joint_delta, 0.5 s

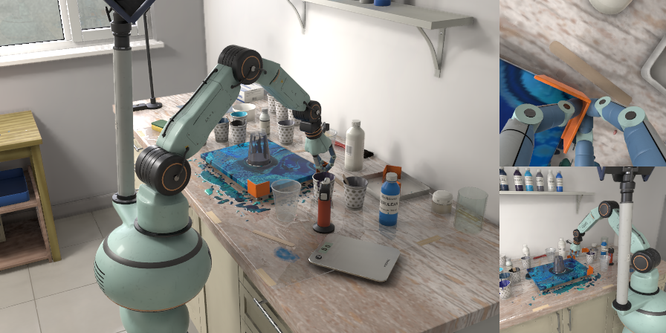R joints -13 38 89 -7 27 106, 626 140 967, 36 5 -93, 6 -100 -3, 0, tips 0 -8 144, 6 5 145, -4 5 145. Torso joints 310. Base. Camera -422 -1382 1800, 40 82 -41, 89 -45 -2

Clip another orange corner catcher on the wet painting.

R498491508488499511523t500520488i474484478m524483478 B500500500
